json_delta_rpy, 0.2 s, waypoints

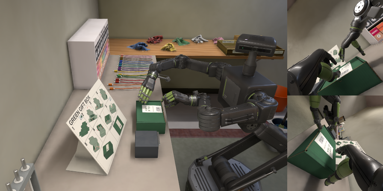R 575 -128 96, 46 21 -86, 14 94 30, 96, tips 15 -12 123, 21 106 124, 4 106 125, -13 107 122, -28 104 102. L 471 -41 118, 80 -14 -59, -57 12 -81, 12, tips 15 -28 124, 15 -66 125, 7 -44 74, -10 -40 66, -22 -40 59. Base. Camera 779 1073 804, -14 -86 -49, -99 15 2

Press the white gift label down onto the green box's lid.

{"right": {"position": {"x": 0.4, "y": 5.4, "z": -15.3}, "thumb": {"thumb_x": 0.2, "thumb_y": 0.3, "thumb_z": 0.3}, "index": {"index_x": -0.1, "index_y": 0.1, "index_z": -0.6}, "middle": {"middle_x": 0.0, "middle_y": 0.0, "middle_z": -0.4}, "ring": {"ring_x": 0.1, "ring_y": 0.2, "ring_z": 0.0}, "little": {"little_x": 0.1, "little_y": 0.3, "little_z": 0.1}}, "left": {"position": {"x": -0.2, "y": -0.2, "z": 0.1}, "thumb": {"thumb_x": -0.2, "thumb_y": -0.1, "thumb_z": 0.0}, "index": {"index_x": -0.1, "index_y": 0.3, "index_z": -0.1}, "middle": {"middle_x": -0.1, "middle_y": 0.7, "middle_z": -0.6}, "ring": {"ring_x": 0.0, "ring_y": 0.0, "ring_z": 0.1}, "little": {"little_x": 0.2, "little_y": 0.0, "little_z": 0.0}}, "base": {"forward": 0.2, "left": -0.1, "turn_left": 0.0}}
